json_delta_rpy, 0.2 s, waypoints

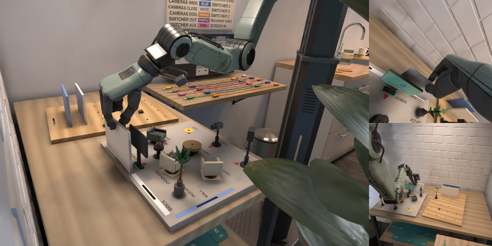R 413 590 124, 26 -10 -96, 66 74 10, 0, tips 20 47 148, 23 66 150, 8 54 75, -14 52 67. Base. Camera 60 1111 397, 27 -88 -40, -95 -32 5

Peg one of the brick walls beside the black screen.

{"arm": {"position": {"x": -0.1, "y": -1.5, "z": -3.1}, "rotation": {"roll": -0.5, "pitch": 0.3, "yaw": 0.0}, "thumb": {"thumb_x": 0.0, "thumb_y": -1.0, "thumb_z": 0.0}, "index": {"index_x": 0.0, "index_y": 1.1, "index_z": 0.0}, "middle": {"middle_x": 0.0, "middle_y": 0.0, "middle_z": -0.1}, "ring": {"ring_x": 0.0, "ring_y": -0.9, "ring_z": -0.1}}, "base": {"forward": -0.9, "left": 0.0, "turn_left": 0.0}}
